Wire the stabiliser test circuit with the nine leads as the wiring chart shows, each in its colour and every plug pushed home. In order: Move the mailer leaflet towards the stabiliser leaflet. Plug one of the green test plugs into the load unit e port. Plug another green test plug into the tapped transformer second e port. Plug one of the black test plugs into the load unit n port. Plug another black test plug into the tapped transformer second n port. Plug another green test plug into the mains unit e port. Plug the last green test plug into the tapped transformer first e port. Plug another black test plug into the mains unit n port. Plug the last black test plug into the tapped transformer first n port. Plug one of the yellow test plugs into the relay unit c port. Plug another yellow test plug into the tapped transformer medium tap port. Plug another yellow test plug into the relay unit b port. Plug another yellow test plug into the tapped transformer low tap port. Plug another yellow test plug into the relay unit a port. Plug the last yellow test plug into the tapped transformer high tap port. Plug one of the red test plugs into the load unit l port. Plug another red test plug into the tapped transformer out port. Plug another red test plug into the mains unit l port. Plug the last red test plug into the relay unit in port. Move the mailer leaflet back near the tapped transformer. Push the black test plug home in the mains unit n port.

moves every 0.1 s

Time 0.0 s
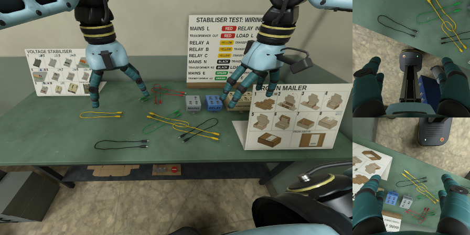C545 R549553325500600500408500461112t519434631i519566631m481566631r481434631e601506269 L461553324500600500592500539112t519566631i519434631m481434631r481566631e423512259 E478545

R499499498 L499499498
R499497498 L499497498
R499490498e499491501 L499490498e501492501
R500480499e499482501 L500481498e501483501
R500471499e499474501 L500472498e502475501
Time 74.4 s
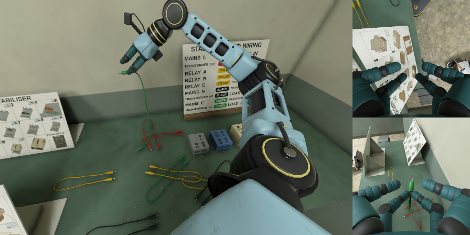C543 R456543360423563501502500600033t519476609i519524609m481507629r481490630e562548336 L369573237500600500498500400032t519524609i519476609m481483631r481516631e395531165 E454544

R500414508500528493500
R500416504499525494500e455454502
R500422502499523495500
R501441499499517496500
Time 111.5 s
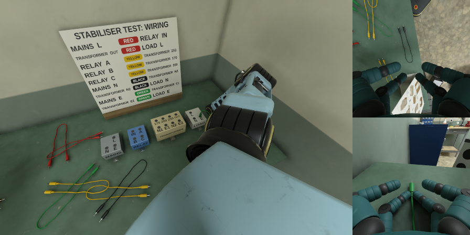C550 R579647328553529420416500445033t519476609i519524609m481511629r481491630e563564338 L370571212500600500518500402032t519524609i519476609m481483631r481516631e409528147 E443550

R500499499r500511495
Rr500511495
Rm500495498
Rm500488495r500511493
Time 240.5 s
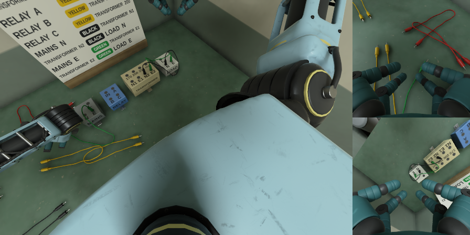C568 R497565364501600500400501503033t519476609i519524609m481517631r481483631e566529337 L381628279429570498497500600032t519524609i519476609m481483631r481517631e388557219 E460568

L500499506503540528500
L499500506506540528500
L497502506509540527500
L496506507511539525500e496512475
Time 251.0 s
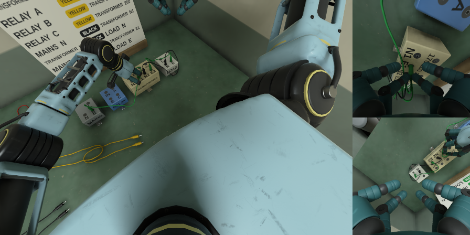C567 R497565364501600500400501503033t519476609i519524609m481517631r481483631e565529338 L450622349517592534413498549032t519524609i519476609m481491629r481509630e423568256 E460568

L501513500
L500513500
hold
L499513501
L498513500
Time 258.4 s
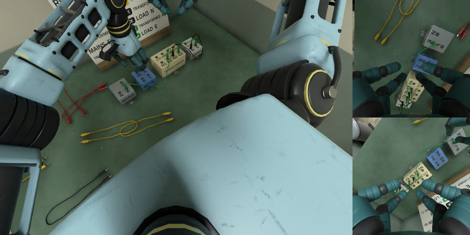C568 R497564364501600500400501503033t519476609i519524609m481517631r481483631e566529337 L462592335500600500413500549032t519524609i519476609m481483631r481517631e435548264 E460568

hold
L499501487495487503500
R500499498 L495502474489474505500e496496498
L489504459484463505500e485494496
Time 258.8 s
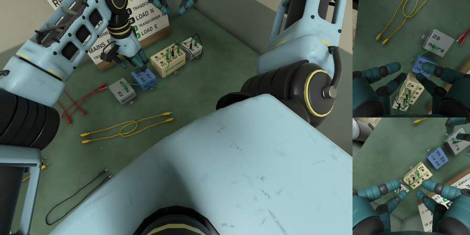C568 R497565364501600500400501504033t519476609i519524609m481517631r481483631e565529337 L461592332498600496408500539032t519524609i519476609m481483631r481517631e434548263 E460568

L485505449481459504500e475494493
L483507444479457502500e467504487
L482509442478456500500e463512484
L482511444478456498500
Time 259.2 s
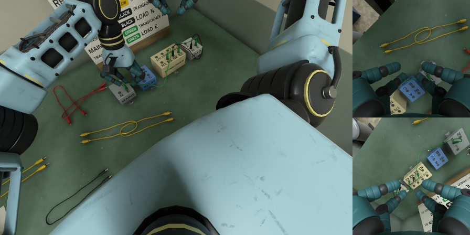C568 R497564364501600500400501503033t519476609i519524609m481517631r481483631e565529337 L457595316502597476400501495032t519524609i519476609m481483631r481517631e424548260 E460568

L482513447478456495500
L483515450479456493500
L482516453479455490500
L482517455481455488500
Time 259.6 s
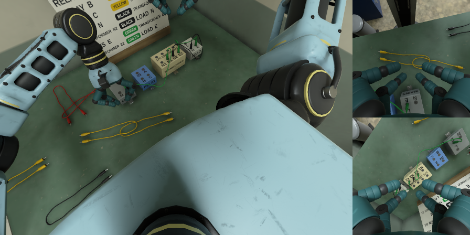C568 R497564364501600500400501503033t519476609i519524609m481517631r481483631e566529337 L453599301524589462414501449032t519524609i519476609m481483631r481517631e410556251 E460568

L481518456482455486500e457533445
L480519457484455484500e458532435
L480520457486455482500e461530425
L479521456489455480500
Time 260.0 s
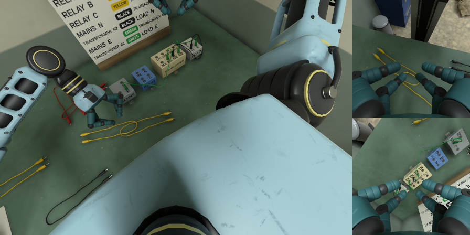C568 R497565364501600500400501503033t519476609i519524609m481517631r481483631e566529337 L448605288555577467448501414032t519524609i519476609m481483631r481517631e397567231 E460568

L478521455491455479500
L477522452494455479500
L476523448496455479500
L475524444499456479500
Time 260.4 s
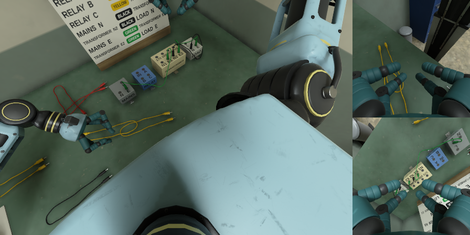C568 R497564364501600500400501503033t519476609i519524609m481517631r481483631e566529337 L442611275580560497495501400032t519524609i519476609m481483631r481517631e390573200 E460568

L474525439501457480500
L472527434503460482500
L471528430505463484500
L470532428505467487500
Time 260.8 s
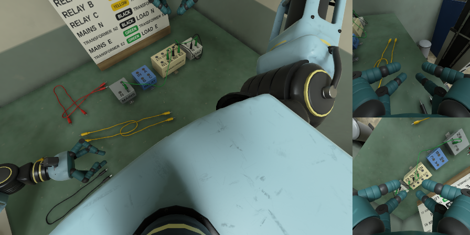C567 R497564364501600500400501503033t519476609i519524609m481517631r481483631e566529338 L434619256584541535539501408032t519524609i519476609m481483631r481517631e394565168 E460568

L471536431505471489500
L477539444504478492500
L483539460503484495500
L491529476502491498500
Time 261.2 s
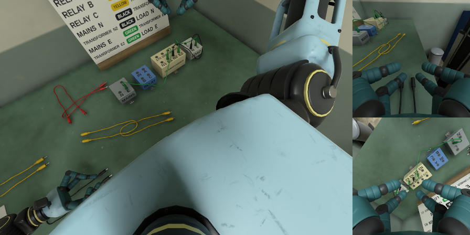C567 R497564364501600500400501503033t519476609i519524609m481517631r481483631e566529338 L426630238575530559562500421032t519524609i519476609m481483631r481517631e398556158 E460568

hold
hold
hold
hold
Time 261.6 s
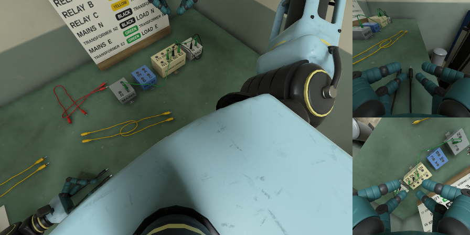C568 R497564364501600500400501503033t519476609i519524609m481517631r481483631e566529338 L425634235573529562565500424032t519524609i519476609m481483631r481517631e399558157 E460568

hold
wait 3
L501500501
Le502505499
hold
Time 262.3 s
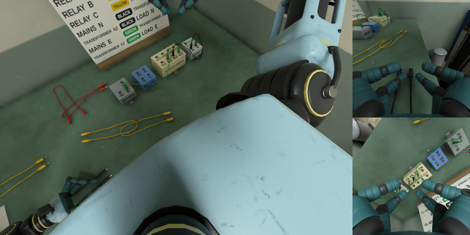C568 R497564364501600500400501503033t519476609i519524609m481517631r481483631e566529338 L425635236573529562565500424032t519524609i519476609m481483631r481517631e399558157 E460568

hold
hold
hold
hold
L504506502500499500500
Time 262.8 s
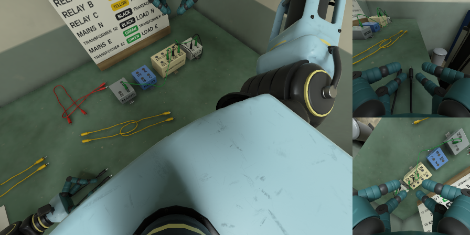C568 R497564364501600500400501503033t519476609i519524609m481517631r481483631e566529338 L425635236573529562565500424032t519524609i519476609m481483631r481517631e399558157 E460568

L507512504
L507515504
L505514502500499500500
L503510501
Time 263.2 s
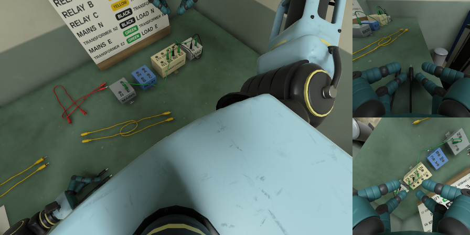C568 R497564364501600500400501503033t519476609i519524609m481517631r481483631e566529338 L426639237573528563565500424032t519524609i519476609m481483631r481517631e400563157 E460568

hold
hold
hold
hold
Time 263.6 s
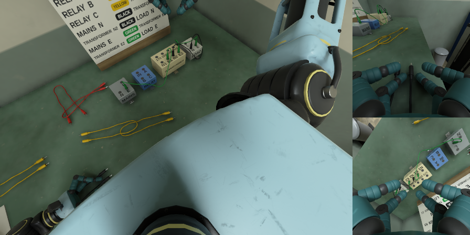C568 R497564364501600500400501503033t519476609i519524609m481517631r481483631e566529338 L426640237572529563566500425032t519524609i519476609m481483631r481517631e401564157 E460568

hold
hold
L500500499500501500500
L501500500500502500500
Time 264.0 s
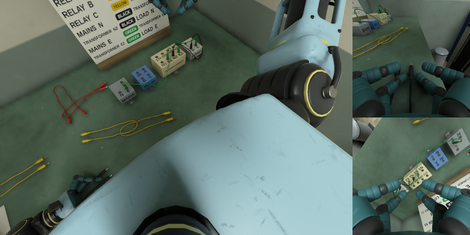C568 R497564364501600500400501503033t519476609i519524609m481517631r481483631e566529338 L426640237572529563566500425032t519524609i519476609m481483631r481517631e401564157 E460568

hold
hold
hold
hold
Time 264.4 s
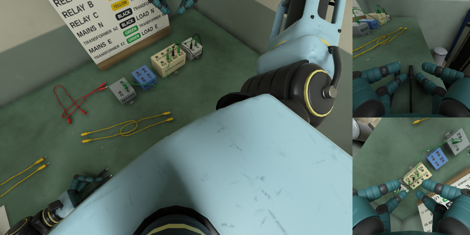C568 R497564364501600500400501503033t519476609i519524609m481517631r481483631e566529338 L427640237573529562565500424032t519524609i519476609m481483631r481517631e401565158 E460568

Lm500516495r500484495
Lm500517493r500483493
Lm500517493r500483493
L500500499m500516492r500484492
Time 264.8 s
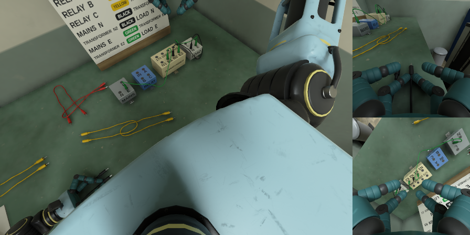C568 R497564364501600500400501503033t519476609i519524609m481517631r481483631e566529338 L427640237573529562565500424032t519524609i519476609m481491629r481509629e401565158 E460568

Lm500516491r500484491
hold
hold
hold
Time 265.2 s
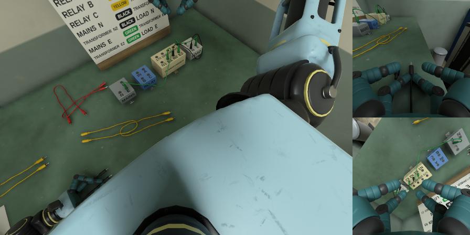C568 R497564364501600500400501503033t519476609i519524609m481517631r481483631e566529338 L426640237573529562565500424032t519524609i519476609m481492629r481508629e401565158 E460568

Lm500515492
hold
hold
L501488501498505503500
L502475502495510508500
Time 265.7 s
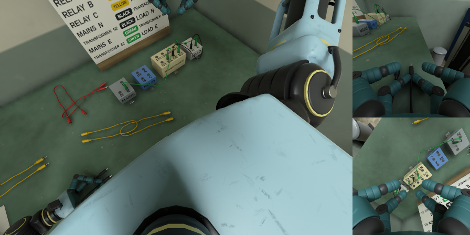C567 R497564364501600500400501503033t519476609i519524609m481517631r481483631e566529338 L427639237574530560563500422032t519524609i519476609m481492629r481508628e401564158 E460568

L503457506491518514500
L505445510488524519500
L507440516487529524500
L509443522488532528500
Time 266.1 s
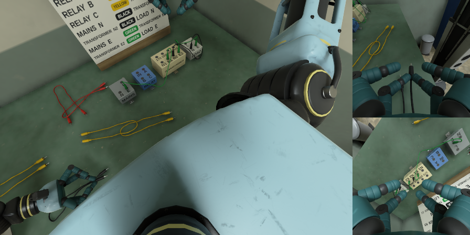C568 R497564364501600500400501503033t519476609i519524609m481517631r481483631e566529338 L428623241578551535541500409032t519524609i519476609m481492629r481508628e397553158 E460568

L509453529490534532500
L507465537492534534500
L506479546496534536500
L506489554499533536500
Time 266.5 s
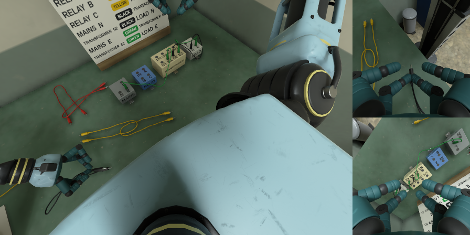C567 R497564364501600500400501503033t519476609i519524609m481517631r481483631e566529338 L431613251562578502504500400032t519524609i519476609m481494627r481505627e394568170 E460568

L509496559503534536500
L510498561505534536500e497519604
L510499552507530530500e498499585
L507499534506520520500e498491554
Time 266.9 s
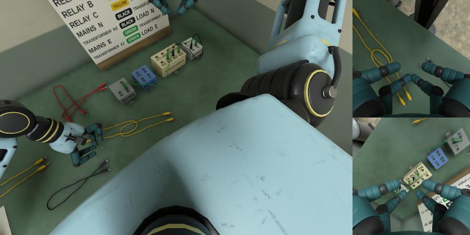C568 R497564364501600500400501503033t519476609i519524609m481517631r481483631e566529337 L432613268530595490470499405032t519524609i519476609m481494627r481505627e392578200 E460568

hold
L501500504502504504500
hold
hold
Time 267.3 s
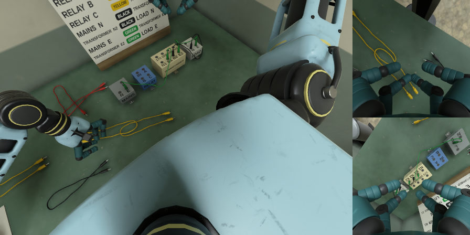C568 R497564364501600500400501503033t519476609i519524609m481517631r481483631e566529337 L432613271523597490464499407032t519524609i519476609m481494627r481505627e392576207 E460568

hold
Lm500504499r500496499
Lm500489504r500511504
Lr500511504
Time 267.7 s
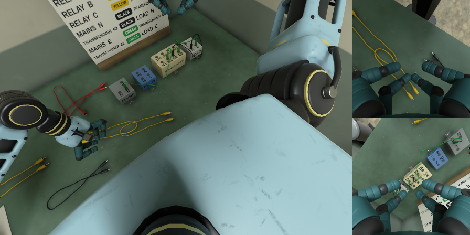C568 R497564364501600500400501503033t519476609i519524609m481517631r481483631e566529337 L432613271523597490464499407032t519524609i519476609m481491629r481509629e392576207 E460568

hold
hold
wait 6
L499499498
hold
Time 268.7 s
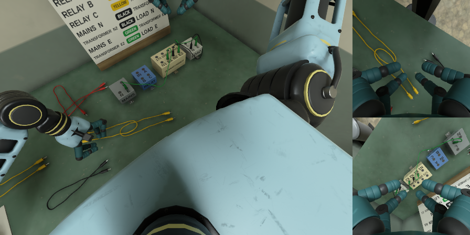C568 R497564364501600500400501503033t519476609i519524609m481517631r481483631e566529337 L432613271524597490464499407032t519524609i519476609m481484631r481516631e392576207 E460568

hold
hold
hold
L498504491501484503500
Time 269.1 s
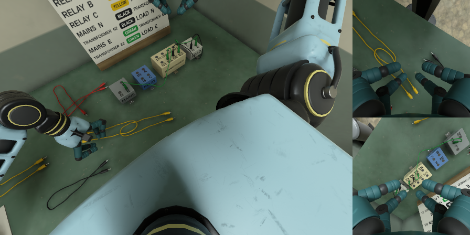C568 R497564364501600500400501503033t519476609i519524609m481517631r481483631e566529337 L432613271523597491465499406032t519524609i519476609m481484631r481516631e392576207 E460568

L495509484502469507500
L493515478501456510500
L492518477501451511500
L491521478499449511500
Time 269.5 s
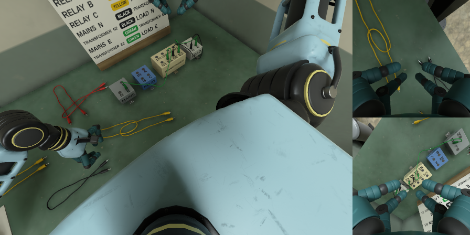C568 R497564364501600500400501503033t519476609i519524609m481517631r481483631e566529337 L430618265515599501510499400032t519524609i519476609m481484631r481516631e391576197 E460568

L490524479498449511500
L488528476496449510500
L486532473496451509500
L487537474496461507500
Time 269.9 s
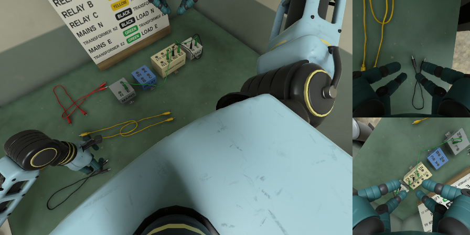C568 R497564364501600500400501503033t519476609i519524609m481517631r481483631e566529337 L426627258504600502560499420032t519524609i519476609m481484631r481516631e393577188 E460568

L490539478497473505500
L494530485498485503500
hold
hold
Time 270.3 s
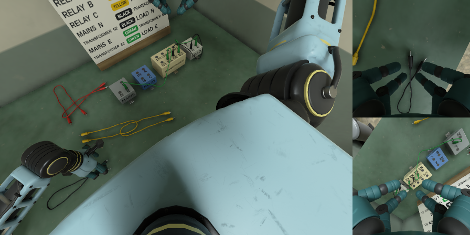C568 R497564364501600500400501503033t519476609i519524609m481517631r481483631e566529338 L424636254500600500573500432032t519524609i519476609m481484631r481516631e395579183 E460568

hold
hold
hold
L507508508500499500500
L512516515
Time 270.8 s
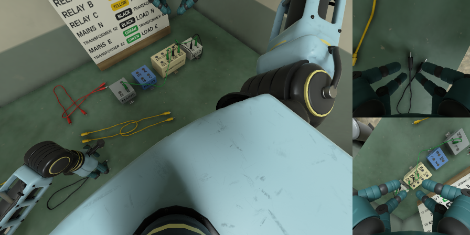C568 R497564364501600500400501503033t519476609i519524609m481517631r481483631e566529338 L424638255500600500574500433032t519524609i519476609m481484631r481516631e395579184 E460568

L512520516
L508520510
L504514504
hold
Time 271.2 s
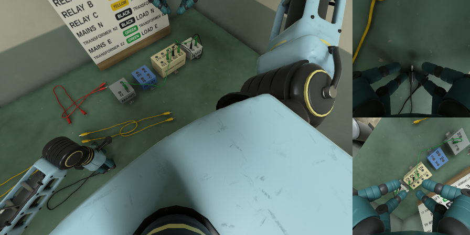C568 R497564364501600500400501503033t519476609i519524609m481517631r481483631e566529337 L427643258500600499574499433032t519524609i519476609m481484631r481516631e397584188 E460568

hold
Lm500498500r500501500
L501502498500499500500r500502500
hold
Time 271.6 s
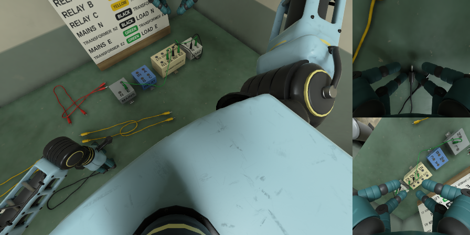C568 R497564364501600500400501503033t519476609i519524609m481517631r481483631e566529337 L426643259500600500575500434032t519524609i519476609m481483631r481516631e397584188 E460568

Lm500497501r500504501
Lm500497502
Lm500507501r500494501
Lm500514496r500486496
hold
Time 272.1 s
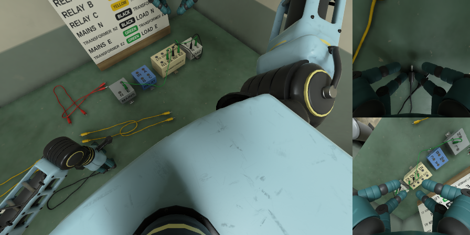C568 R497564364501600500400501503033t519476609i519524609m481517631r481483631e565529337 L426643259499600500575500434032t519524609i519476609m481486631r481513631e397584188 E460568

hold
Lm500508497r500491497
hold
Lm500507497r500492497
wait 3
L501490500500501500500
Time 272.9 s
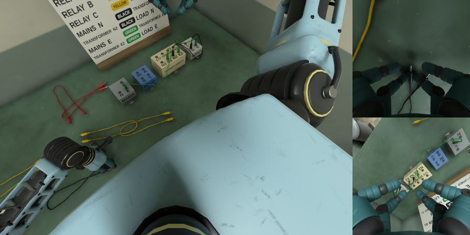C568 R497564364501600500400501503033t519476609i519524609m481517631r481483631e566529337 L427643258500600500575500434032t519524609i519476609m481488630r481511630e397584188 E460568

L505481503500502500500
L517477512500508500500
L531480522500514500500e504509537
L544488534500516500500e512516554
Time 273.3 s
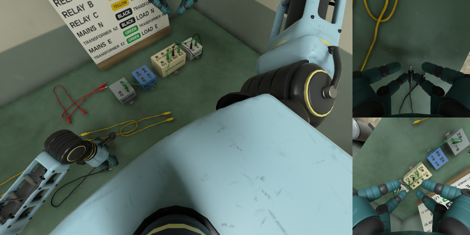C568 R497564364501600500400501503033t519476609i519524609m481517631r481483631e566529338 L431638262500600500571500429032t519524609i519476609m481488630r481511630e397585193 E460568

L552495541500514500500
L547506537500508500500
L535514527501502500500
L517518512501498500500
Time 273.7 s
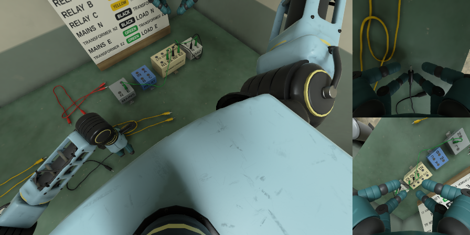C568 R497564364501600500400501503033t519476609i519524609m481517631r481483631e565529337 L446639274499600499562500422032t519524609i519476609m481488630r481511630e403591210 E460568

L503517500501496499500
L497512495
hold
L498502497501499500500
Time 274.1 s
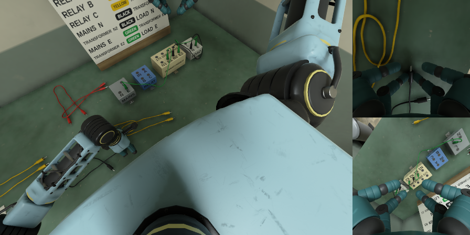C568 R497564364501600500400501503033t519476609i519524609m481517631r481483631e566529337 L446643274500600500565500424032t519524609i519476609m481488630r481511630e405593210 E460568

hold
hold
hold
Lm500496500r500505500
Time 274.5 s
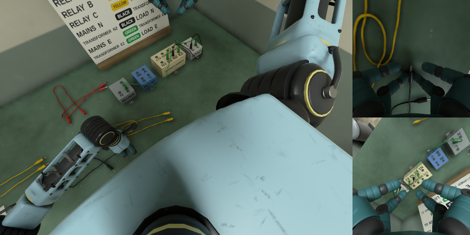C568 R497564364501600500400501503033t519476609i519524609m481517631r481483631e566529337 L445643274500600500565500424032t519524609i519476609m481488630r481511630e404593209 E460568

Lm500494500r500509500
L500500499m500492500r500508499
Lm500495500r500506500
Lm500500501r500500501
